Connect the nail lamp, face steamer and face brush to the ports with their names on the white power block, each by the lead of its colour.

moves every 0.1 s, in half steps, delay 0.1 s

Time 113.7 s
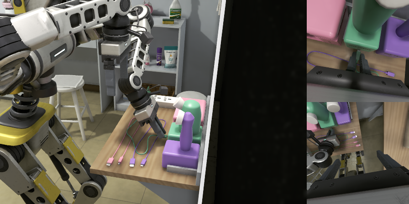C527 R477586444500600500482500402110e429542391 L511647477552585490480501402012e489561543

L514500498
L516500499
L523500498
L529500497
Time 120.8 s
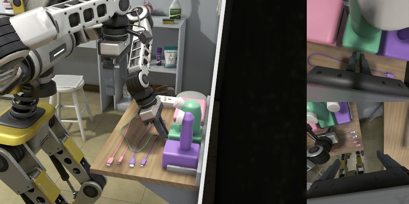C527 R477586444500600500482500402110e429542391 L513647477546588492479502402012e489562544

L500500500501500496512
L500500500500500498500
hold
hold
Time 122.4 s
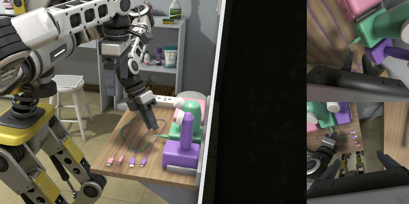C527 R477586444500600500482500402110e429542391 L502637472539590479560458432027e490564551

L488496488461434526500e505518517
L488496488463434528500e505522517
L486498488463432528500
L488498488465432529500
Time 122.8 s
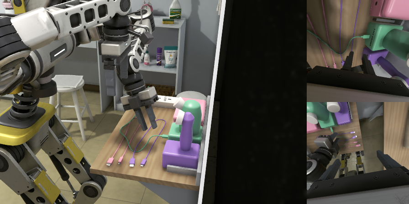C527 R477586444500600500482500402110e429542391 L499636469533590472591461483027e491568554

L488498486467434531500
L488498486466434533500
L488500486468432535500
L488502486470432536500
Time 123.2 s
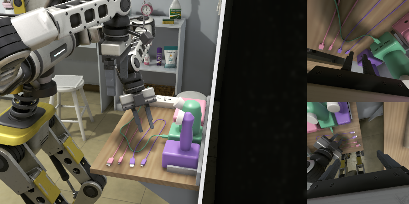C527 R477586444500600500482500402110e429542391 L496635466527589465592487537027e492576556

L490502484470434536500e501528506
L490502484471434538500e501526504
L490504486473434540500
L490504486475434542500
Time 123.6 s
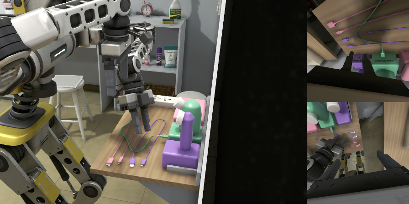C527 R477586444500600500482500402110e429542391 L494636463521588458561522576027e492582557

L490504484475436542500
L490506484476436545500
L490506484478436545500
L492506485480436547500
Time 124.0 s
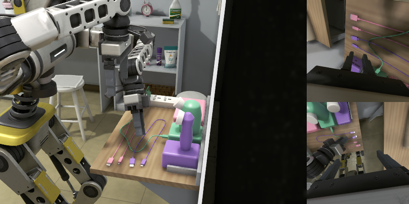C527 R477586444500600500482500402110e429542391 L492637460514586451508548587027e492591558

L492506485480436547500e494534501
L492508485482438548500e494530501
L492508485484438550500
L490508484485440552500
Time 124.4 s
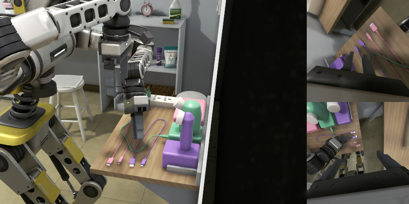C527 R477586444500600500482500402110e429542391 L490638456508583445451551570027e490599558

L492508485485440552500
L492508485487440555500
L492510485489442553500
L494510487493454545500
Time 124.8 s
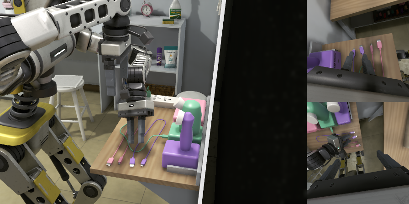C527 R477586444500600500482500402110e429542391 L488640453501580439410527534027e487608557

L494508487494464536500e484540489
L492508485495472528500e461576475
L493512483497480520500e451586466
L495514483498488512500e459562467
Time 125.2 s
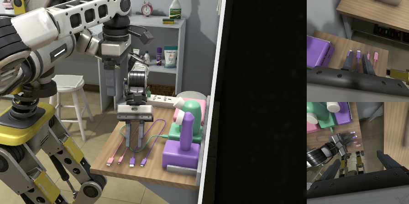C527 R477586444500600500482500402110e429542391 L487642450497577436400503509027e480621553

L496508487e475534478
Le486518488
hold
L500500500500500500500
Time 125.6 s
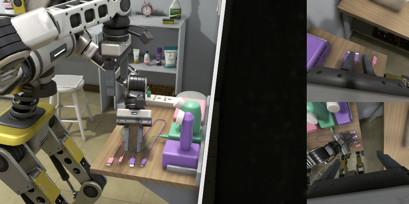C527 R477586444500600500482500402110e429542391 L486643448497577436400500505027e476626550

hold
hold
L500514500e488516498
L500530500e476528496
L500536500e476526498
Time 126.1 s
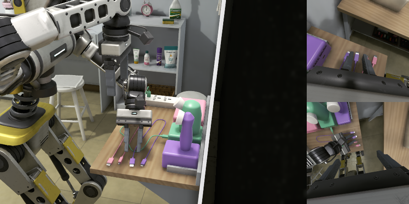C527 R477586444500600500482500402110e429542391 L486646448497577436400500505027e474629549

L500532500
L500526500
L500518500
L500508500
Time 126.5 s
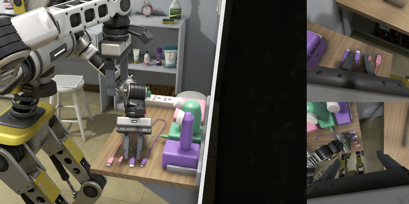C527 R477586444500600500482500402110e429542391 L486652447497577436400500505027e471632550

L500502500500498500473
hold
L500500500500500500500
hold
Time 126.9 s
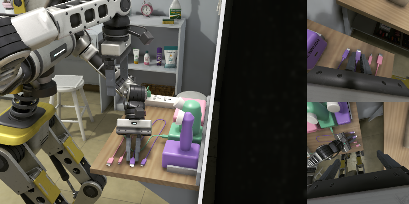C527 R477586444500600500482500402110e429542391 L486653447497577436400500504015e471632550

L500496502
L501480504
L502458512500502498500
L507436532500510488500
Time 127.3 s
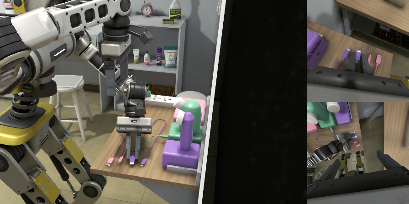C527 R477586444500600500482500402110e429542391 L486648449497577436400500505015e473631550

L510424550498520475500
L511430557496528465500
L511444555497534459500
L512458553497538455500
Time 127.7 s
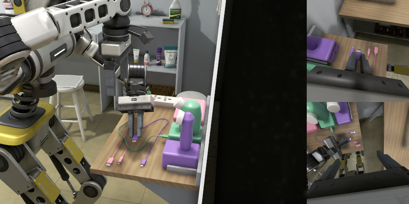C527 R477586444500600500482500402110e429542391 L489633460503575434406525523015e478625560

L512466553498538453500
L511472555500536453500
L511476555502536454500
L511482557502536454500
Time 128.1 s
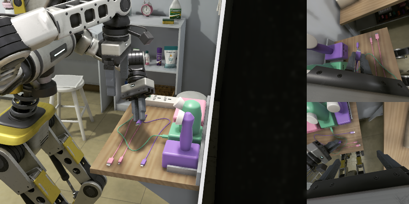C527 R477586444500600500482500402110e429542391 L491627472510572431430555547015e479620574

L513484559502538454500
L514490563503538454500
L514494563505538454500
L512496565505538454500e469470576
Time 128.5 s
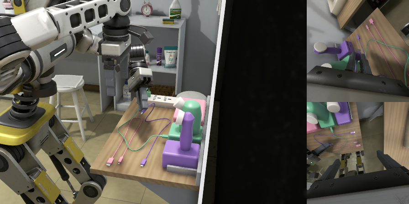C527 R477586444500600500482500402110e429542391 L494624485515568429469572562015e474615590

L513496567505538454500
L515496567507538455500
L515496569507538457500
L515496571507540457500
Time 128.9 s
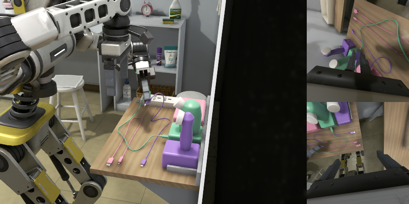C527 R477586444500600500482500402110e429542391 L498623500518566427512572568015e466608606

L514496573509542457500
L516494574511542457500
L516496576511542459500
L518496578508544461500
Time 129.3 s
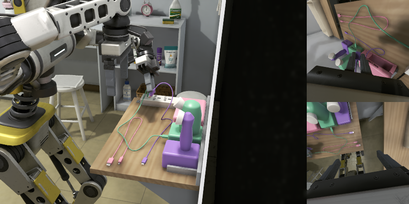C527 R477586444500600500482500402110e429542391 L501622516515566426553558562015e455600617

L517494580508546461500
L517494584510548463500
L516494586510548463500
L518494586508550465500
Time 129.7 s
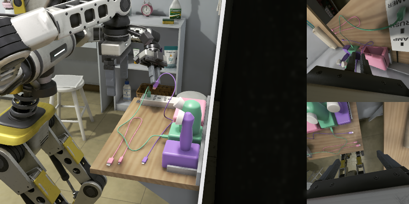C527 R477586444500600500482500402110e429542391 L505621535508567426584535541015e448594623

L518496588505552468500
L518500590503554470500
L518510588503552472500
L515540571500550474500
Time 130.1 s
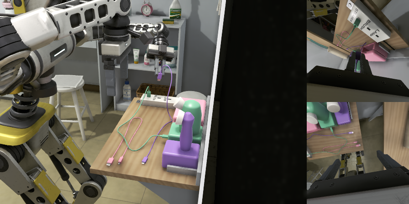C527 R477586444500600500482500402110e429542391 L510621554495568427599513505015e447593623

L511570546498546477500
L501576504499534484500
L493564466500520490500
L491538456
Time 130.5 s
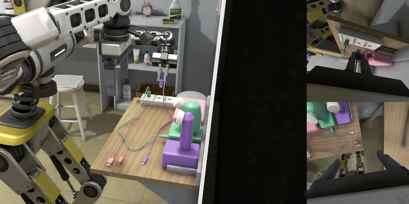C527 R477586444500600500482500402110e429542391 L510635556485568428598501480015e451601620

L491518466500502498500
L497504481
L498500489
hold
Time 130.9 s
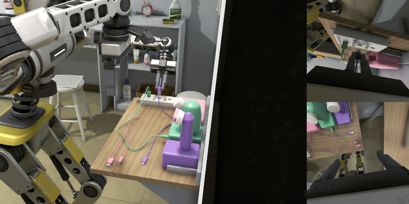C527 R477586444500600500482500402110e429542391 L509637551485568428598500479015e451602619

L500500500
hold
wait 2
L500508500500502500500
L500514500498504500500
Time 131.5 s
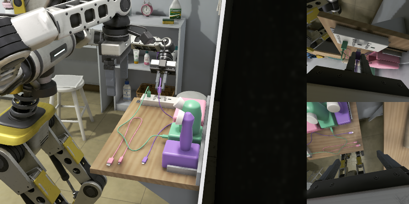C527 R477586444500600500482500402110e429542391 L509638551484568428598500478015e451602619

L500518500
L500516500
L500514500
L500514500
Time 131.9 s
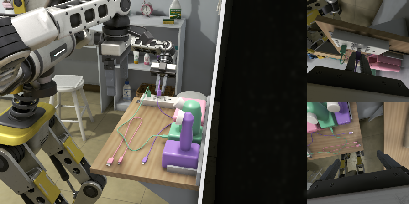C527 R477586444500600500482500402110e429542391 L509641551483567428597500477015e451604618

L500516500
L500520500
L500526500
L500530500
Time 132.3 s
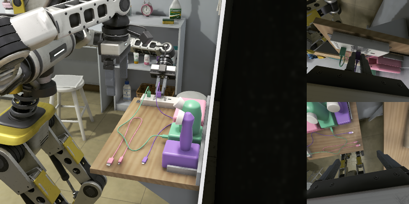C527 R477586444500600500482500402110e429542391 L509643551483566427597499477015e451605618

L500532498
L498530498
hold
hold
L500516500
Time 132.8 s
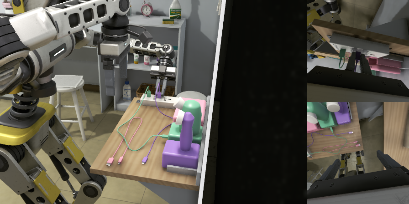C527 R477586444500600500482500402110e429542391 L509644551483565426597499477015e451605618

L500504500
L502500500
L502498500502500500512
hold
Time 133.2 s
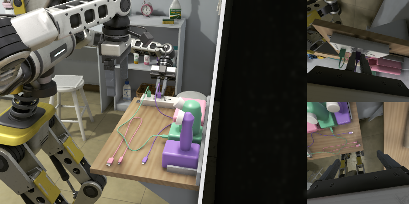C527 R477586444500600500482500402110e429542391 L509644551483567428597500477015e451605618

hold
hold
L500496502
L500482510
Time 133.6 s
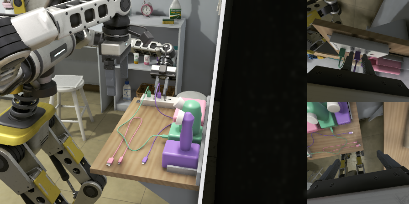C527 R477586444500600500482500402110e429542391 L509643551483567428597500477027e451605618

L503462519502498502500
L506432523503494505500
L505412519504488511497
L490420484506476527500
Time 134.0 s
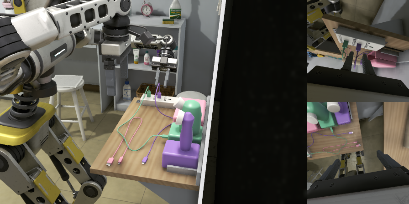C527 R477586444500600500482500402110e429542391 L510630556484568428598504482027e452600619

L477440444509462542500
L471468418514452551500
L467490407515446555500
L465502405515442557500
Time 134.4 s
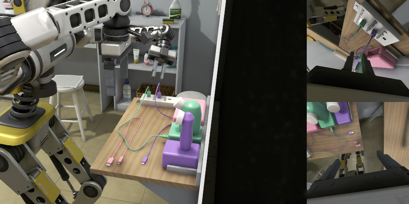C527 R477586444500600500482500402110e429542391 L504622540483569430591538516024e455598618

L465504405515440557500e527504482
L467506405515440557500
L465506407515442557500
L465506407515442555500
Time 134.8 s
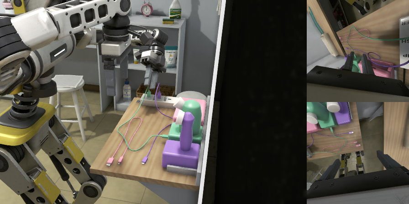C527 R477586444500600500482500402110e429542391 L496623520484571432552565555024e462601613

L465504405515440555500
L467504405515438555500
L467506407513438555500
L465506407513438555500
